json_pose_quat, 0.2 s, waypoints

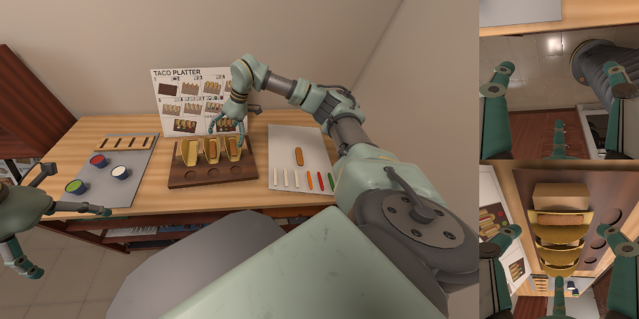R 550 -239 122, 9 24 -97, -64 75 12, 128, tips 0 -72 147, 63 36 147, -62 36 146. L 381 261 168, 0 0 -100, 0 -100 0, 142, tips 0 82 147, 71 -41 147, -71 -41 147. Base. Head -29 50. Camera 94 -36 554, 56 -31 -77, -48 -88 0
{"right": {"position": [0.550, -0.239, 0.122], "rotation": [0.086, -0.337, 0.933, 0.098], "gripper": 0.128, "thumb": [0.000, -0.072, 0.147], "index": [0.063, 0.036, 0.147], "middle": [-0.062, 0.036, 0.146]}, "left": {"position": [0.381, 0.261, 0.168], "rotation": [0.000, 1.000, 0.001, -0.001], "gripper": 0.142, "thumb": [0.000, 0.082, 0.147], "index": [0.071, -0.041, 0.147], "middle": [-0.071, -0.041, 0.147]}, "base": [0.000, 0.000, 0.000], "head": [-0.502, 0.878]}

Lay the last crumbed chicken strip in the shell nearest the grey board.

{"right": {"position": [0.543, -0.290, 0.160], "rotation": [0.087, -0.316, 0.940, 0.096], "middle": [-0.062, 0.037, 0.146]}}
